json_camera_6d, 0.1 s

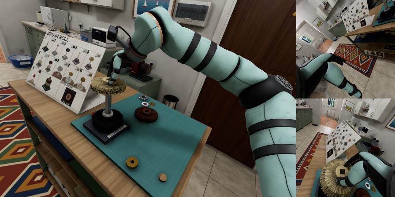R -120 -63 418, -51 81 29, -36 -50 79, 22, tips 13 16 104, 13 62 105, 6 38 53. L -386 119 -59, -17 86 48, 52 49 -70, 81, tips 13 10 103, 18 -89 104, 3 -90 105. Base. Head -33 14. Camera 1239, 17 -86 -48
{"right": {"position": [-0.120, -0.063, 0.418], "rotation": [-0.786, -0.294, -0.543, -0.355, -0.505, 0.787], "gripper": 0.022, "thumb": [0.013, 0.016, 0.104], "index": [0.013, 0.062, 0.105], "middle": [0.006, 0.038, 0.053]}, "left": {"position": [-0.386, 0.119, -0.059], "rotation": [0.837, -0.130, 0.531, 0.520, 0.493, -0.698], "gripper": 0.081, "thumb": [0.013, 0.010, 0.103], "index": [0.018, -0.089, 0.104], "middle": [0.003, -0.090, 0.105]}, "base": [0.000, 0.000, 0.000], "head": [-0.579, 0.239]}

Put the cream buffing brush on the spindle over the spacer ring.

{"right": {"position": [-0.123, -0.047, 0.426], "rotation": [-0.786, -0.294, -0.543, -0.355, -0.504, 0.787], "gripper": 0.006, "thumb": [0.015, 0.037, 0.099], "index": [0.015, 0.041, 0.100], "middle": [0.006, 0.037, 0.054]}, "left": {"position": [-0.386, 0.119, -0.059], "rotation": [0.837, -0.130, 0.531, 0.520, 0.493, -0.698], "gripper": 0.081, "thumb": [0.013, 0.010, 0.103], "index": [0.018, -0.089, 0.104], "middle": [0.003, -0.090, 0.105]}, "base": [0.000, 0.000, 0.000], "head": [-0.578, 0.239]}
